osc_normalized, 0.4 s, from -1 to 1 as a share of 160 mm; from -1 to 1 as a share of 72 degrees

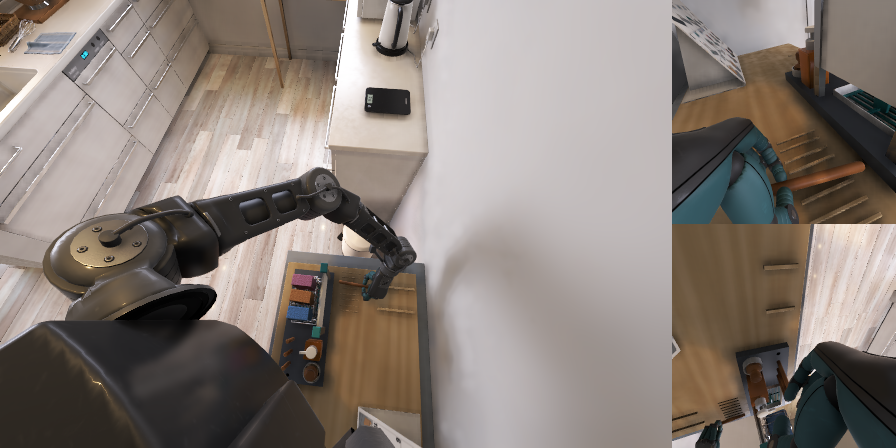R -90 -136 259, 94 29 -18, -31 50 -81, 9, tips 18 30 107, 18 64 108, 7 44 74, -10 40 66. L 344 64 36, -23 31 -92, 74 67 4, 1, tips 18 -34 106, 19 -56 108, 7 -44 64, -10 -43 57. Base. Camera 197 45 886, 25 30 -92, 77 -64 0

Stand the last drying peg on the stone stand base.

[0.000, 0.000, 0.000, 0.000, 0.000, 0.000, 0.81, 0.000, 0.000, 0.000, 0.000, 0.000, 0.000, 0.000, 0.000, 0.000, 0.000, 0.000, 0.000, -0.111, -0.203, 0.334, -0.176, -0.028, -0.001, 1.00, 0.000, 0.000, 0.000, 0.000, 0.000, 0.000, 0.000, 0.001, -0.008, 0.000, 0.000, 0.000, 0.000, 0.000, 0.000]
